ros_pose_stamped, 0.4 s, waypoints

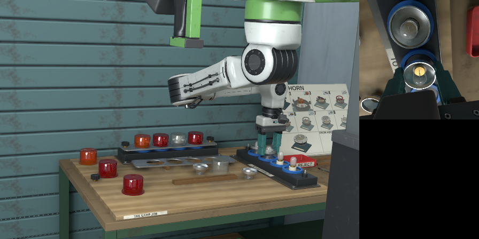R 668 -259 73, 0 0 -100, 0 -100 0, 49. Base. Camera -745 737 511, 89 -41 -20, -41 -91 5
pose: {position: {x: 0.6685, y: -0.2593, z: 0.0728}, orientation: {x: 1.000, y: -0.001, z: 0.001, w: 0.001}}
gripper: {position: 0.0494}
base: {forward: 0.0000, left: 0.0000, turn_left: 0.000}

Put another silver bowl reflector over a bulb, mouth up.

pose: {position: {x: 0.6684, y: -0.2594, z: 0.0701}, orientation: {x: 1.000, y: -0.001, z: 0.002, w: 0.000}}
gripper: {position: 0.0614}
base: {forward: 0.0001, left: 0.0001, turn_left: 0.000}
